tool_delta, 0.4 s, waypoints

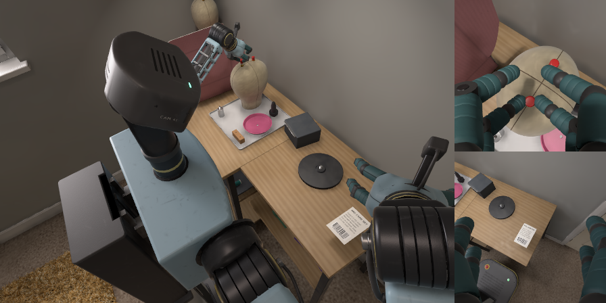R 215 405 227, 38 67 63, 85 1 -52, 112, tips 19 -66 131, 19 66 131, -19 66 131, -19 -66 131. L -29 651 1063, 28 77 58, 90 0 -43, 21, tips 19 19 131, 19 -18 131, -19 -12 129, -19 12 130. Base. Camera 934, -11 77 63, 99 14 0

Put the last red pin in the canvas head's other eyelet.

R500500500 L497500504500500500501t500500500i500500500m500517492r500483492 B500500500
